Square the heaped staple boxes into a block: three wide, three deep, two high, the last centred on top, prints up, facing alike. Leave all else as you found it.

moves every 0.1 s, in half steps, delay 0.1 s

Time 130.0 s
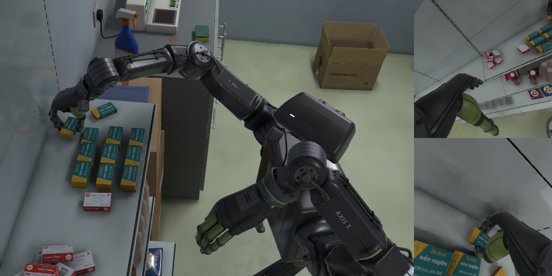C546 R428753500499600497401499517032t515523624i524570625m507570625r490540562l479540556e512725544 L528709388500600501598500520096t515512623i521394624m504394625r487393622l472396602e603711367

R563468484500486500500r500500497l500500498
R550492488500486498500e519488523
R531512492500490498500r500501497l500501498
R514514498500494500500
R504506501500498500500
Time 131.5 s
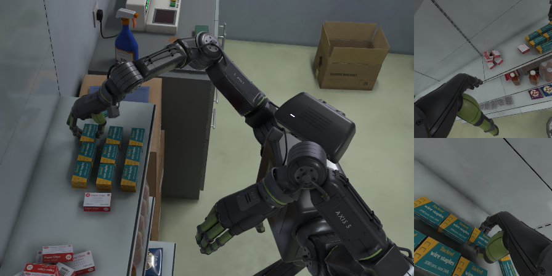C546 R440756495497600498400497504032t515523624i524570625m507570625r490542556l478542551e516724552 L529709388500600501598500520096t515512623i521394624m504394625r487393622l472396602e603711367

Rt500505500i500498500m500498500
R502496502t499500500i500499500m500499500
Rt500498500i500502500m500502500
R504494501t500496500i500504500m500504500
R504482501t500495500i500507500m500507500r500499502l500499501
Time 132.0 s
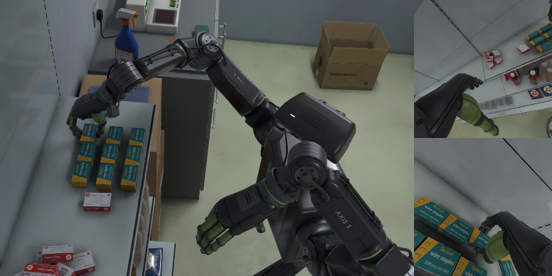C546 R440755495497600498400497504037t515520624i524572625m507572625r490542556l478542551e516724552 L529709388500600501598500520096t515512623i521394624m504394625r487393622l472396602e603711367

R508468501500500502500r500497503l501498505
R528462502499500510500r500498506l500498503
R554464501499500520500r500499504l501498505
R582468503500502528500r500500503l501499504e554476549
R602476503502502533500r500500502l501499504e562476553
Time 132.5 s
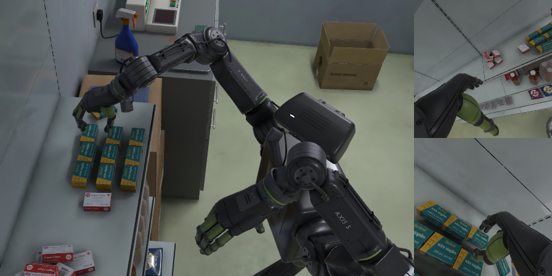C546 R450747495484599498401484505047t515516624i524578626m507578625r490540562l479539557e523720558 L529709388500600501598500520096t515512623i521394624m504394625r487393622l472396602e603711367

R611482502502502533500r500500502l500500502
R607490500502500533500r500500502l500500502e537502543
R589514500502500531500r500500502e515516536
R566542501500500528500r500500502e497524526
R536552501501502522500r500500502e486522512
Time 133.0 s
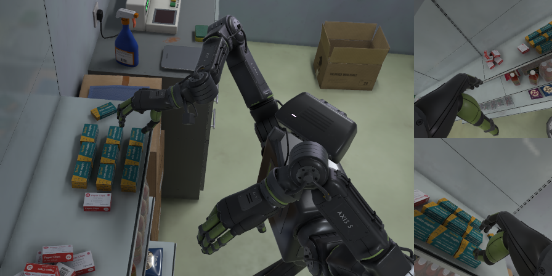C546 R474748495454589499411455506047t515516624i524578626m507578625r490540565l479539560e532721570 L529708388500600501598500520096t515512623i521394624m504394625r487393622l472396602e603710367

R510548501502502514500e484516502
R500528500501500506500e490508499
hold
R502500500500500500500
hold
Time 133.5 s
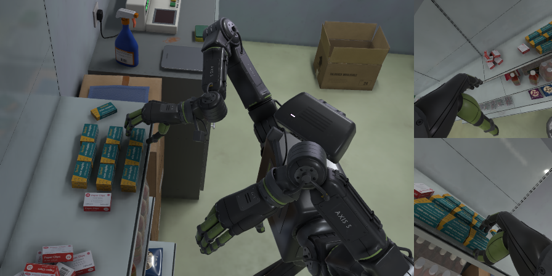C546 R475755495448586500415448506047t515516624i524578626m507578625r490540566l479539560e530723570 L529709388500600501598500520096t515512623i521394624m504394625r487393622l472396602e603711367

hold
R490498503500498500500
R477498503
R467500504
R465500503
